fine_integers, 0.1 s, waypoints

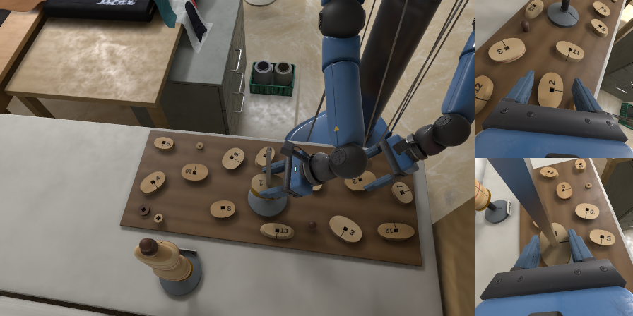R 618 -108 123, 27 -68 -68, -93 -37 0, 55. L 447 94 68, 48 -55 -68, -75 -66 0, 74. Base. Camera 931 45 891, -38 -29 -88, -51 86 -6
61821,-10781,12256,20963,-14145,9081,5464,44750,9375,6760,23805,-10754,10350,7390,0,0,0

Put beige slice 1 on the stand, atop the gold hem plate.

61838,-10782,10528,21011,-14237,9065,4534,44743,9365,6761,23826,-10747,10419,7390,-11,59,-11
